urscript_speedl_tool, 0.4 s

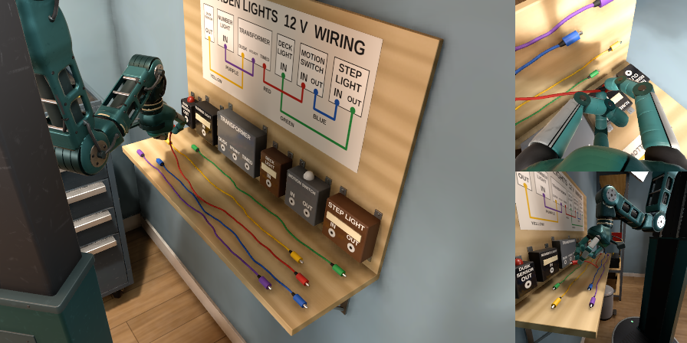R -221 590 1065, 14 73 66, 15 -68 72, 21, tips 0 28 103, 13 8 150, -11 6 148. Base. Camera 690, 2 56 83, 100 -3 0

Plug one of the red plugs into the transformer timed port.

speedl(in_tool([-0.179, -0.076, -0.079, 0.00, -0.87, 1.02]), a=5)
rq_move(245)
set_thumb([0.000, 0.000, 0.000])
set_index([0.000, 0.000, 0.000])
set_middle([0.000, 0.000, 0.000])
set_base([0.000, 0.000, 0.000])
